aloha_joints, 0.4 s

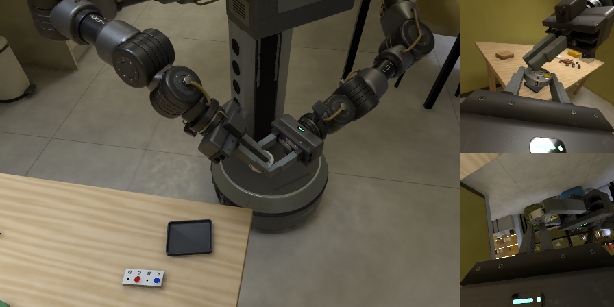R joints -47 100 43 116 -33 12 89, 522 -392 184, 54 54 -65, -68 74 5, 11. L joints 63 -17 -87 62 -1 2 -118, 507 -382 158, 16 -99 -4, -99 -16 0, 49. Torso joints 669. Camera 888 -637 707, -59 29 -75, 47 88 -3
[1.104, -0.295, -1.519, 1.076, -0.009, 0.039, -2.052, 0.45, -0.822, 1.738, 0.747, 2.019, -0.583, 0.205, 1.546, 0.10, 0.669]

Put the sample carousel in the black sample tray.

[1.103, -0.295, -1.519, 1.077, -0.008, 0.040, -2.053, 0.36, -0.797, 1.734, 0.755, 2.022, -0.610, 0.216, 1.555, 0.24, 0.670]
